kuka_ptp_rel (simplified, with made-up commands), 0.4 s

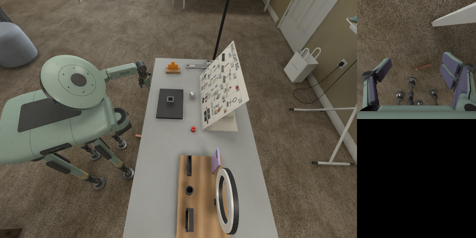R joints -112 109 84 111 70 88 -35, 489 367 435, 0 0 -100, 59 -81 0, 100. Torso joints 138. Base. Camera 364 -641 1475, 22 50 -84, 92 -38 2

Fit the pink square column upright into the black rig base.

PTP_REL {A1 -0.01, A2 0.16, A3 -0.33, A4 -0.22, A5 -0.26, A6 0.30, A7 0.11}
SET_torso({t1 -24.5})
